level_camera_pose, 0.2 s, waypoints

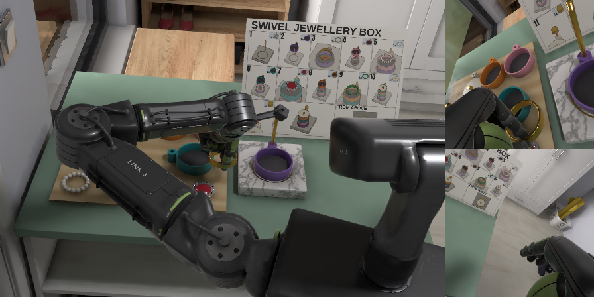R 500 630 771, 0 100 0, 30 0 95, 96, tips 15 -12 123, 21 106 124, 4 106 125, -13 107 122, -28 104 102. L 61 853 957, 3 100 -9, 31 -9 -95, 0, tips 14 -37 125, 17 -50 125, 6 -44 63, -10 -42 56, -22 -40 52. Base. Camera 951, 4 65 76, 100 -7 0
R625658443500600500530500595096t500500500i500500500m500500500r500500500l500500500 L515713489503600491531491405000t500500500i500500500m500500500r500500500l500500500 B500500500

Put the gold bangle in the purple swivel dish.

L527710493503599487516487402000t503486496i502513495m500499500
